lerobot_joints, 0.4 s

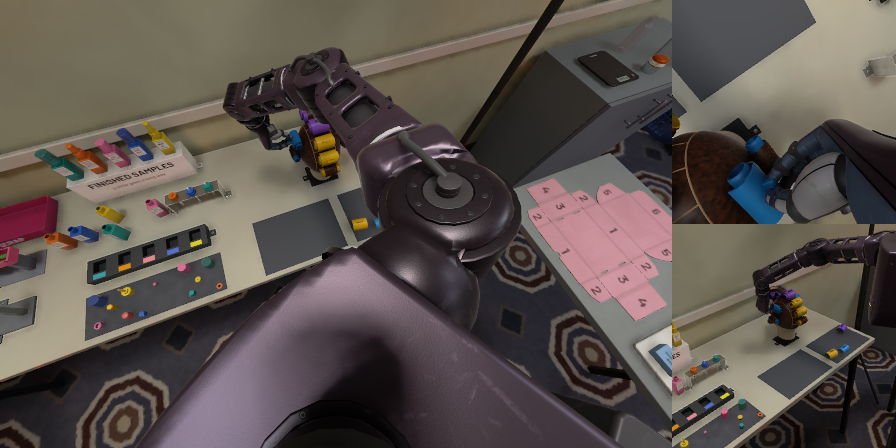R joints 74 36 -106 52 74 -69 -45, 537 -371 983, -19 -81 -56, 27 50 -82, 1, tips 12 31 104, 19 45 105, 6 45 105, -8 36 47, -18 35 43. Torso joints 853. Base. Head -51 66. Camera 89 -49 1551, 25 -32 -91, -78 -63 0
{"j1.pos": 74.3, "j2.pos": 35.7, "j3.pos": -106.2, "j4.pos": 52.2, "j5.pos": 74.3, "j6.pos": -68.8, "j7.pos": -45.0, "grip.pos": 1, "thumb_x.pos": 12.4, "thumb_y.pos": 31.4, "thumb_z.pos": 103.9, "index_x.pos": 19.2, "index_y.pos": 45.2, "index_z.pos": 104.7, "middle_x.pos": 5.7, "middle_y.pos": 45.2, "middle_z.pos": 105.0, "ring_x.pos": -8.2, "ring_y.pos": 36.0, "ring_z.pos": 47.2, "little_x.pos": -18.2, "little_y.pos": 34.8, "little_z.pos": 42.9, "t1.pos": 853.2, "forward.pos": 0.0, "left.pos": 0.0, "turn_left.pos": 0.0, "pan.pos": -51.1, "tilt.pos": 66.0}

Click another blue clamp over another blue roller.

{"j1.pos": 73.2, "j2.pos": 37.1, "j3.pos": -106.1, "j4.pos": 51.7, "j5.pos": 74.2, "j6.pos": -67.4, "j7.pos": -46.3, "grip.pos": 0, "thumb_x.pos": 15.0, "thumb_y.pos": 51.1, "thumb_z.pos": 96.0, "index_x.pos": 17.9, "index_y.pos": 36.9, "index_z.pos": 101.6, "middle_x.pos": 4.4, "middle_y.pos": 35.9, "middle_z.pos": 100.7, "ring_x.pos": -8.3, "ring_y.pos": 36.2, "ring_z.pos": 47.2, "little_x.pos": -18.0, "little_y.pos": 34.8, "little_z.pos": 42.9, "t1.pos": 852.7, "forward.pos": 0.1, "left.pos": 0.2, "turn_left.pos": 0.1, "pan.pos": -50.9, "tilt.pos": 65.9}
